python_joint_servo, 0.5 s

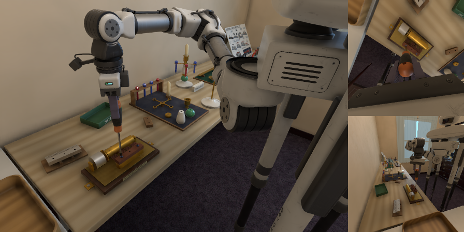R joints 64 109 -72 127 117 -93 37, 584 30 1039, -2 0 -100, 50 -87 -1, 31. Torso joints 627. Base. Camera 277 458 1348, 25 -81 -54, -95 -32 5
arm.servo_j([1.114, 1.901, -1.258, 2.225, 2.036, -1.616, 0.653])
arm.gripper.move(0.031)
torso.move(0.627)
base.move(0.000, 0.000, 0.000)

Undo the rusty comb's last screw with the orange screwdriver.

arm.servo_j([1.136, 1.919, -1.261, 2.232, 2.049, -1.578, 1.824])
arm.gripper.move(0.001)
